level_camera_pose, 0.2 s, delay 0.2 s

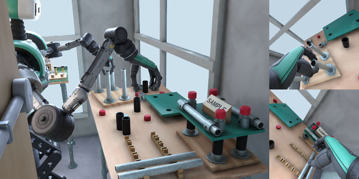R 26 284 877, 0 100 0, 90 0 44, 44, tips 15 18 125, 21 77 126, 3 76 126, -13 77 122, -28 79 109. L -168 366 1428, 0 100 1, -86 1 -52, 19, tips 15 -30 124, 23 -64 124, 6 -64 125, -9 -40 60, -21 -40 55. Base. Camera 566, -1 32 95, 100 3 0
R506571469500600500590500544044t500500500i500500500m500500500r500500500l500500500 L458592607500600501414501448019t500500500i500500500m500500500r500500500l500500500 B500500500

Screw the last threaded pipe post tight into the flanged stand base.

Ri500501500 L458592607499600500402499482003t502474490i499512496m499513495r500499497l500499497
